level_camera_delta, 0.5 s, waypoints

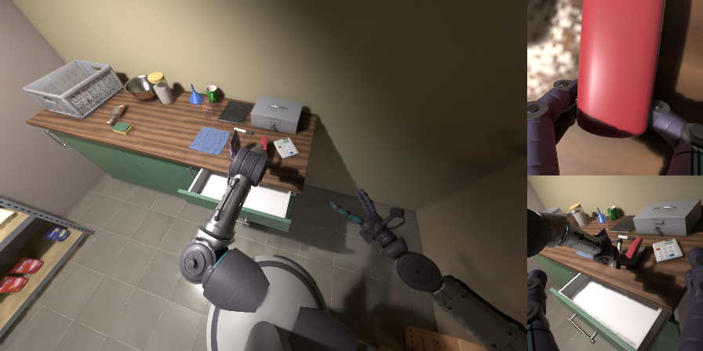R 205 387 184, -46 10 88, 87 26 42, 83, tips 0 -50 96, 8 49 97, -8 49 97. L -5 672 527, 3 80 60, 100 1 -7, 23, tips 0 17 95, 8 -17 96, -8 -19 97. Camera 1504, 0 84 55, 100 0 0

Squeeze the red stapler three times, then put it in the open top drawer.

R490520525496503513498t500505501i500496501m500496501 L500465495507502499484t500468477i500528485m500531483
